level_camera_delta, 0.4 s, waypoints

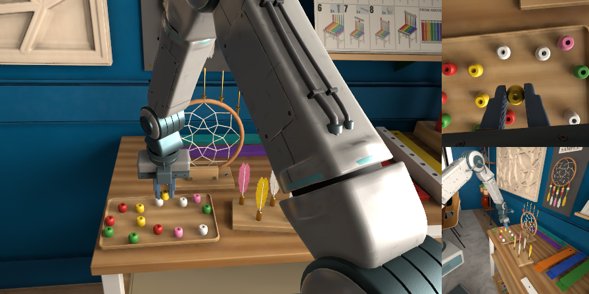R -109 507 698, -4 97 24, 99 0 14, 20. Base. Camera 590, 2 48 88, 100 -5 0

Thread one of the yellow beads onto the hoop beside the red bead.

R512409538501500500490 B500500500
